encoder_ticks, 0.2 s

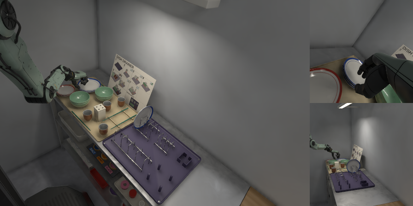R joints -57 20 60 -38 -41 53, 500 510 883, 21 9 -97, 88 41 23, 29, tips 19 32 148, 31 80 150, 8 80 149, -13 49 80. Torso joints 832. Base. Camera 60 -622 1729, 59 51 -63, 74 -65 16
1399,2271,2731,1612,1580,2646,29,19,32,148,31,80,150,8,80,149,-13,49,80,832,0,0,2048

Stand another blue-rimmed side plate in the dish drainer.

1401,2288,2669,1578,1616,2690,29,19,32,148,31,80,150,8,80,149,-13,49,80,832,0,0,2048
